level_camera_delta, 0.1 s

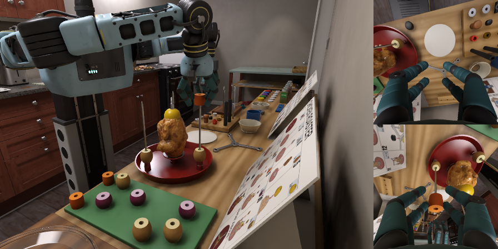R 32 143 615, 7 94 34, -98 1 18, 35, tips 18 -26 131, 19 26 131, -19 21 133, -19 -22 133. L 77 176 871, 0 100 0, 65 0 76, 27, tips 18 21 131, 19 -22 131, -19 -21 131, -19 21 131. Base. Camera 1197, -1 34 94, 100 2 0

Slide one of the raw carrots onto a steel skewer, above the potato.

R500530501502500500501t500500500i500500500m500496499r500504499 L500500500500500500499t500500500i500501500m500500500r500500500
